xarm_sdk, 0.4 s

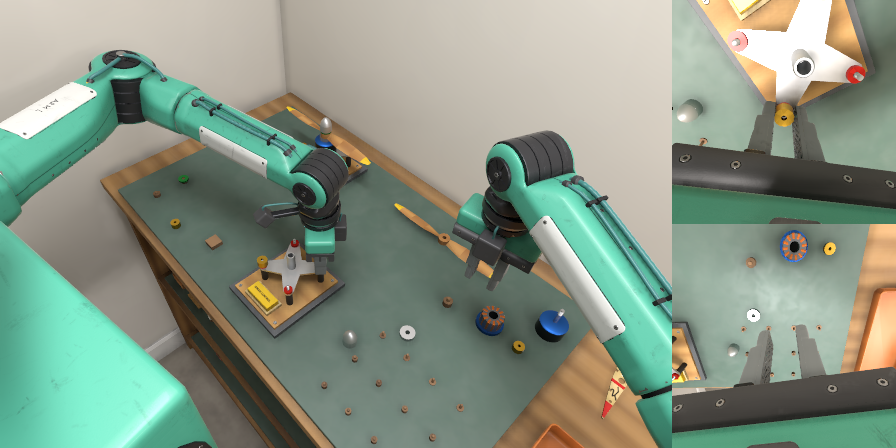R 563 -239 216, -1 0 -100, -2 -100 0, 25. L 511 27 87, 0 0 -100, 77 63 0, 19. Base. Camera 109 -305 769, 54 40 -74, 61 -79 1
right.set_servo_cartesian([562.9, -238.5, 215.6, 179.9, 0.3, -1.3])
right.set_gripper_position(190)
left.set_servo_cartesian([510.7, 26.5, 86.6, 179.9, 0.0, 129.4])
left.set_gripper_position(145)
base.move(0.0, 0.0, 0.0)

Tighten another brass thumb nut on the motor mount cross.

right.set_servo_cartesian([563.1, -238.4, 215.5, 179.8, 0.3, -1.3])
left.set_servo_cartesian([511.4, 27.2, 86.9, 180.0, 0.0, 76.6])
left.set_gripper_position(0)
base.move(0.0, -0.1, 0.0)
